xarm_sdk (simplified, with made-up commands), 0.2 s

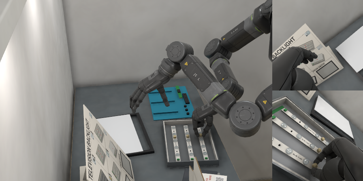R 342 -74 823, 6 -3 -100, 99 -8 6, 1, tips 14 36 124, 16 58 126, 7 45 63, -10 43 56, -22 42 50. L 553 64 1053, 0 0 -100, -100 0 0, 96, tips 15 12 123, 21 -106 124, 4 -106 125, -13 -107 122, -28 -104 102. Base. Camera 685 1439 1827, -5 -89 -46, -99 9 -5
right.set_servo_cartesian([341.6, -74.1, 822.9, 176.5, 1.7, 85.1])
right.set_gripper_position(5)
right.move_thumb(13.9, 36.1, 124.4)
right.move_index(15.7, 58.1, 125.9)
right.move_middle(6.7, 45.1, 62.6)
right.move_ring(-10.3, 43.4, 55.9)
right.move_little(-22.2, 41.6, 50.5)
left.set_servo_cartesian([553.4, 64.3, 1053.2, 179.9, 0.1, -90.0])
left.set_gripper_position(850)
left.move_thumb(15.1, 12.0, 123.1)
left.move_index(21.1, -105.6, 124.2)
left.move_middle(4.0, -106.2, 125.3)
left.move_ring(-12.5, -106.9, 121.5)
left.move_little(-28.1, -104.4, 102.2)
base.move(0.0, 0.0, 0.0)

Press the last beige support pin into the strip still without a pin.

right.set_servo_cartesian([341.6, -74.2, 822.8, 176.4, 1.7, 85.1])
right.set_gripper_position(17)
right.move_thumb(13.9, 35.1, 124.4)
right.move_index(15.7, 60.1, 125.9)
right.move_middle(6.7, 44.3, 63.3)
right.move_ring(-10.7, 42.8, 55.4)
right.move_little(-21.8, 41.6, 50.4)
left.set_servo_cartesian([553.7, 64.2, 1053.0, 179.9, 0.0, -90.0])
